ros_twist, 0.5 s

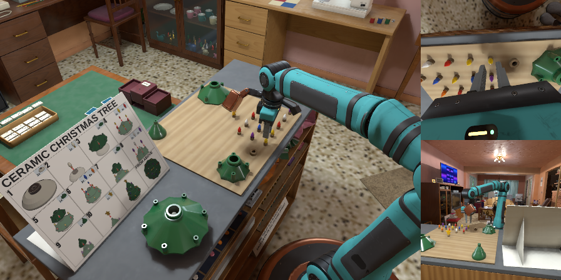R 398 -271 70, 1 1 -100, -1 100 1, 22. Camera 227 590 812, 31 -67 -67, -91 -41 -1

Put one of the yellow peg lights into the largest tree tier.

twist: {linear: {x: 0.000, y: 0.000, z: -0.006}, angular: {x: 0.00, y: 0.00, z: 0.00}}
gripper: {position: 0.022}
